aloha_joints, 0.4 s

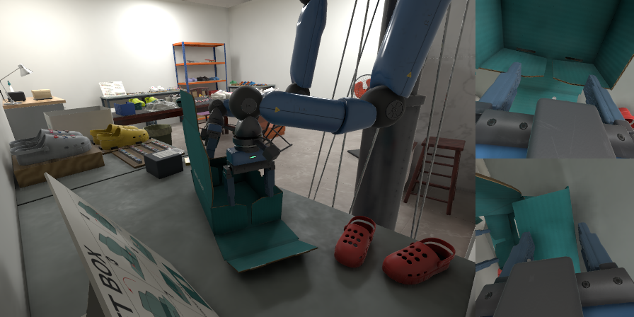R joints 16 1 89 45 -79 -13, 502 -176 87, 36 62 -70, 1 -75 -66, 65. L joints -12 7 94 0 -102 -77, 464 137 93, -1 1 -100, -100 -2 1, 92. Torso joints 780. Base. Camera 654 641 387, -29 -89 -34, -95 32 -4
[-0.202, 0.120, 1.648, -0.008, -1.785, -1.350, 0.98, 0.274, 0.010, 1.553, 0.777, -1.383, -0.222, 0.69, 0.780, 0.000, 0.000, 0.000]

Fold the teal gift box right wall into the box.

[-0.192, 0.140, 1.575, 0.006, -1.756, -1.362, 1.00, 0.045, -0.021, 1.675, 0.540, -1.303, -0.007, 0.64, 0.778, 0.000, 0.000, 0.000]
